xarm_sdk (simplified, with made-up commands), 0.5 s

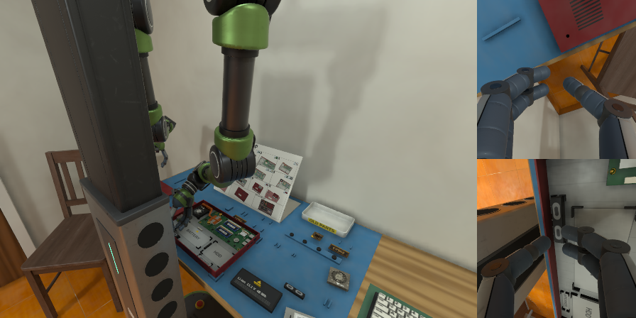R 69 106 55, -40 1 -92, 92 2 -40, 12, tips 0 -15 145, 12 14 147, -12 14 146. L 264 561 107, 0 0 -100, -87 50 0, 15, tips 0 16 146, 12 -16 147, -12 -16 146. Base. Camera -275 -534 652, 67 61 -41, 67 -74 0
right.set_servo_cartesian([69.2, 105.7, 55.1, -156.4, -0.8, 90.6])
right.set_gripper_position(81)
right.move_thumb(0.0, -15.5, 145.2)
right.move_index(11.5, 13.7, 146.6)
right.move_middle(-11.5, 13.7, 146.2)
left.set_servo_cartesian([264.4, 561.1, 106.7, 179.8, 0.2, -119.9])
left.set_gripper_position(102)
left.move_thumb(0.0, 16.5, 145.6)
left.move_index(11.5, -15.8, 147.0)
left.move_middle(-11.5, -15.9, 146.4)
base.move(0.0, 0.0, 0.0)

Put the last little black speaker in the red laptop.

right.set_servo_cartesian([92.2, 50.0, 85.2, -154.6, 0.0, 72.8])
right.set_gripper_position(80)
right.move_thumb(0.0, -15.0, 145.2)
right.move_middle(-11.5, 13.2, 146.0)
left.set_servo_cartesian([264.4, 561.1, 106.8, 179.8, 0.1, -120.0])
left.move_thumb(0.0, 17.2, 145.4)
left.move_index(11.5, -15.5, 146.9)
left.move_middle(-11.5, -16.0, 146.3)
